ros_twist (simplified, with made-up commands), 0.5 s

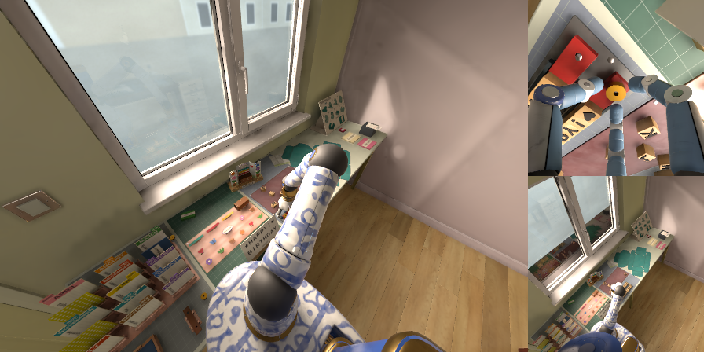R 288 -378 795, 0 -1 -100, 96 28 0, 35, tips 0 -25 146, 22 13 146, -22 13 146. Base. Head -46 44. Camera -3 92 1608, 50 -52 -69, -72 -69 0

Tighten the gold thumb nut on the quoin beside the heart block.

twist: {linear: {x: -0.001, y: 0.001, z: -0.001}, angular: {x: 0.01, y: 0.02, z: 2.01}}
gripper: {position: 0.035}
thumb: {thumb_x: 0.000, thumb_y: 0.000, thumb_z: 0.000}
index: {index_x: 0.000, index_y: 0.000, index_z: 0.000}
middle: {middle_x: 0.000, middle_y: 0.000, middle_z: 0.000}
cmd_vel: {linear: {x: 0.000, y: 0.000}, angular: {z: 0.000}}
head: {pan: 0.00, tilt: 0.00}
